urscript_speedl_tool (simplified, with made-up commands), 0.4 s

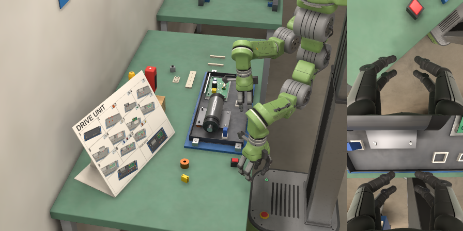R 285 1149 1573, 14 99 -3, 19 0 98, 41, tips 19 -28 147, 18 29 147, -18 29 146, -18 -29 146. L 266 1174 1196, 1 100 1, 83 -2 55, 38, tips 18 27 147, 18 -27 147, -18 -27 147, -18 27 147. Base. Camera 1246, -1 61 79, 100 2 0

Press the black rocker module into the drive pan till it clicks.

right: speedl(in_tool([0.015, 0.013, -0.009, 0.02, 0.02, 0.09]), a=5)
right: rq_move(172)
right: set_thumb([0.000, 0.000, 0.000])
right: set_index([0.000, 0.000, 0.000])
right: set_middle([0.000, 0.000, 0.000])
right: set_ring([0.000, 0.000, 0.000])
left: speedl(in_tool([0.016, 0.004, -0.004, 0.00, 0.00, 0.09]), a=5)
left: rq_move(179)
left: set_thumb([0.000, 0.000, 0.000])
left: set_index([0.000, 0.000, 0.000])
left: set_middle([0.000, 0.000, 0.000])
left: set_ring([0.000, 0.000, 0.000])
set_base([0.000, 0.000, 0.000])
